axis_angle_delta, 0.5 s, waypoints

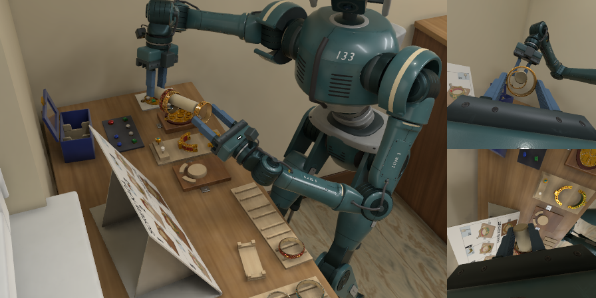R 455 -294 273, 21 4 -98, -97 -14 -22, 29. L 430 -126 260, 14 -90 42, -99 -15 0, 60. Base. Camera 1187 724 1007, -56 -58 -60, -72 70 -1

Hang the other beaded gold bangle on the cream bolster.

right position: 0.0 0.0 0.0; rotation: -0.30 0.95 0.02 0.3; gripper: 0.0
left position: 1.1 -7.0 -0.3; rotation: 0.79 0.51 0.34 0.1; gripper: 4.9
base: 0.0 0.0 0.0
